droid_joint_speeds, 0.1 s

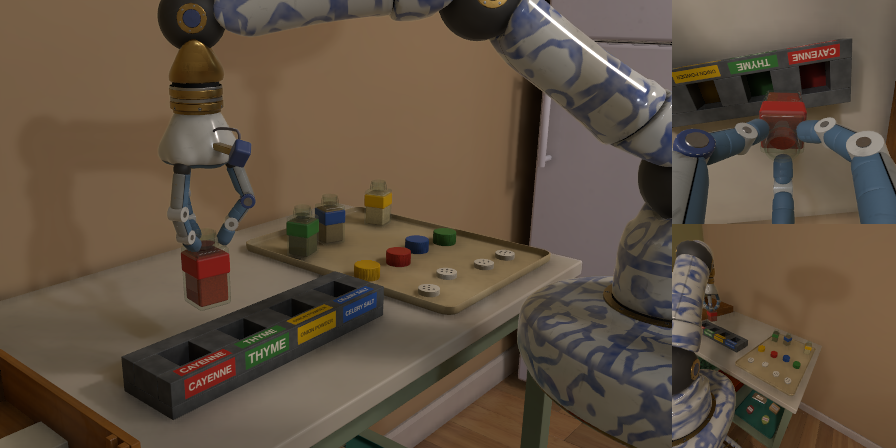R joints -39 46 15 55 -12 80 0, 470 426 177, 1 -1 -100, 62 79 0, 29, tips 0 -23 146, 18 11 146, -21 11 147. Torso joints 522. Base. Camera -204 930 444, 64 -71 -29, -74 -67 0

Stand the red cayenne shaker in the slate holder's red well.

[-0.35, 0.51, 0.03, -0.81, -0.12, 0.28, -0.16, 0.90, 0.000, 0.000, 0.000, 0.011, -0.004, 0.007, 0.000, 0.000, 0.000, 0.000, 0.000, 0.000, 0.00]
